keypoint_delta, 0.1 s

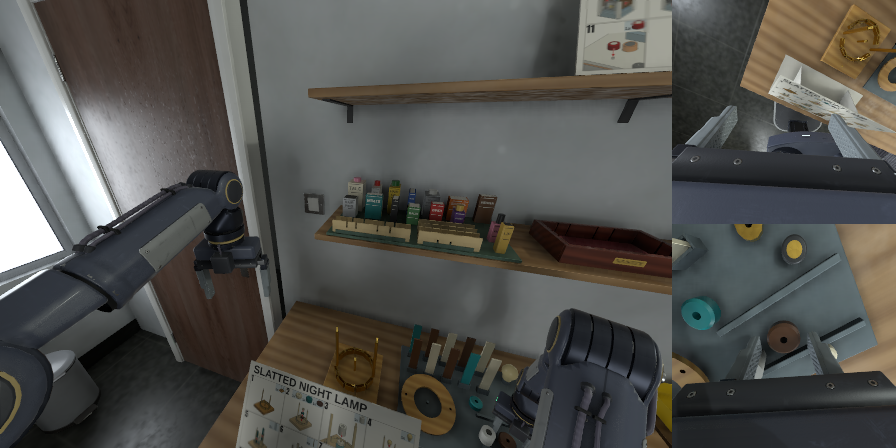R 479 792 320, 0 100 0, 71 0 -70, 55. L -210 331 381, 0 100 0, 100 0 5, 110. Base. Camera 1591, 0 41 91, 100 0 0

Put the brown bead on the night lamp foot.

R500513500500499500500500500 L500500500 B500500500
